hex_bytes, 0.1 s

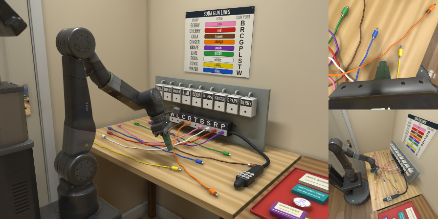R 28 432 1073, 36 93 -10, -26 0 -97, 0. Base. Camera 501, 0 24 97, 100 -1 0

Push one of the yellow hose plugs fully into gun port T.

80D8738297DE80084CDD1800800800
